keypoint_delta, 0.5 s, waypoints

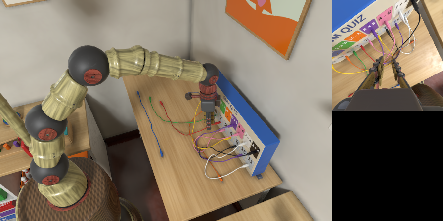R 151 787 657, 10 99 -1, -18 1 -98, 24. Camera 989, -4 72 69, 100 6 0

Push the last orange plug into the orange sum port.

R517509396511502481465501505
